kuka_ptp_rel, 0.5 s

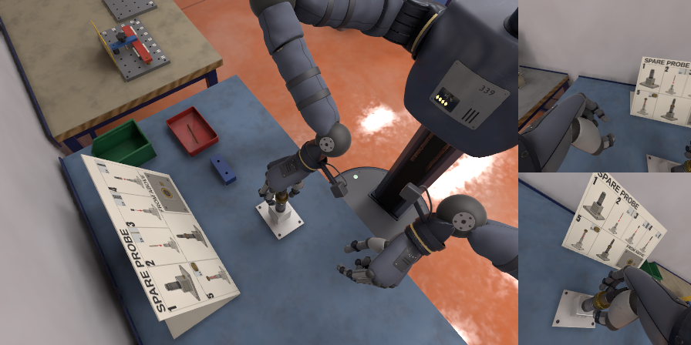R joints 111 30 -126 118 59 -76 121, 509 -147 963, -1 0 -100, 90 -44 0, 37, tips 15 21 124, 24 73 125, 6 73 126, -10 40 66, -22 39 59. L joints 81 46 -84 126 -142 72 -57, 535 68 1054, 24 -56 -79, -92 -40 0, 13, tips 15 -27 124, 15 -67 126, 7 -43 74, -10 -40 66, -21 -39 60. Torso joints 718. Base. Camera 768 80 1723, -30 -37 -88, -76 65 -1

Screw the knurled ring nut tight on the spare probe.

R: PTP_REL {A1 2.19, A2 14.58, A3 -4.16, A4 -1.00, A5 1.25, A6 36.75, A7 -58.36}
R: GRIP(36.4)
L: PTP_REL {A1 0.07, A2 0.23, A3 0.09, A4 -0.01, A5 0.22, A6 -0.18, A7 -0.16}
L: GRIP(13.2)
SET_torso({t1 -1.1})
